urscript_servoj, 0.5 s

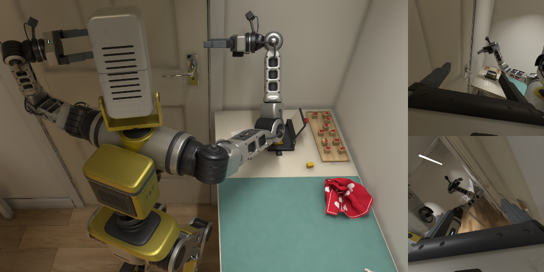R joints 70 21 -18 83 -56 88 -10, 434 -58 395, -28 96 -7, 87 22 -44, 108. L joints 39 65 56 133 -56 88 17, 215 268 444, 70 -71 -7, -71 -69 -12, 110. Torso joints 314. Base. Camera -473 -446 974, 63 29 -72, 40 -92 -2
servoj([1.2143, 0.3582, -0.3176, 1.4471, -0.9710, 1.5419, -0.1696]) # right
rq_move(4) # right
servoj([0.6880, 1.1407, 0.9814, 2.3128, -0.9828, 1.5328, 0.3016]) # left
rq_move(0) # left
set_torso([0.314])
set_base([0.000, 0.000, 0.0000])

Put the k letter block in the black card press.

servoj([1.0462, 0.6423, -0.2833, 1.7327, -1.0974, 1.4780, -0.0388]) # right
rq_move(171) # right
set_base([0.000, 0.000, 0.0001])
